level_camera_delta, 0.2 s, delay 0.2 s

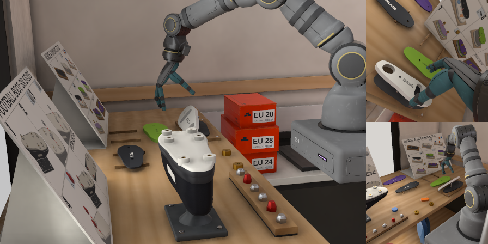R -25 293 1496, 46 89 6, -89 46 -1, 81, tips 13 -9 104, 18 87 105, 3 87 106. Base. Camera 396, -1 23 97, 100 3 0

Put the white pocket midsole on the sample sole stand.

R495518497502500470500i500500500m500500500 B500500500
